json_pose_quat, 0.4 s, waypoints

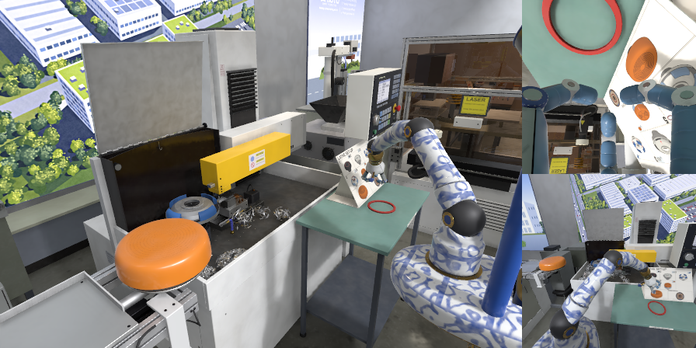R 503 -502 280, 11 -50 -86, 93 -24 26, 28, tips 0 -22 133, 19 11 132, -19 11 133. Base. Camera -2 1027 947, 59 -71 -38, -78 -63 -4
{"arm": {"position": [0.503, -0.502, 0.280], "rotation": [0.243, 0.781, 0.565, -0.107], "gripper": 0.028, "thumb": [0.000, -0.022, 0.133], "index": [0.019, 0.011, 0.132], "middle": [-0.019, 0.011, 0.133]}, "base": [0.000, 0.000, 0.000]}

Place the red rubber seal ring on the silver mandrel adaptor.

{"arm": {"position": [0.450, -0.510, 0.214], "rotation": [0.071, 0.699, 0.709, -0.054], "middle": [-0.019, 0.011, 0.132]}}
